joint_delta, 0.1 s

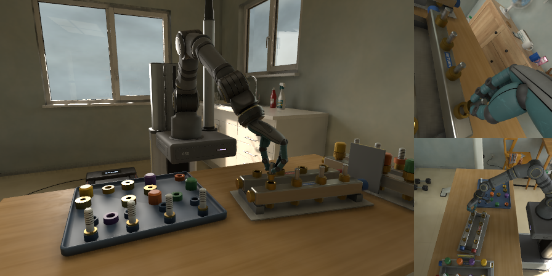R joints 16 35 16 89 22 27 -50, 600 34 115, 0 0 -100, 88 47 0, 3, tips 12 30 104, 21 44 105, 5 48 106. Torso joints 573. Base. Camera 1050 -328 307, -90 39 -21, 39 92 0

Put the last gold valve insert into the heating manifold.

R501500500500500500500497t500508498i499496499m500495498 B500500500
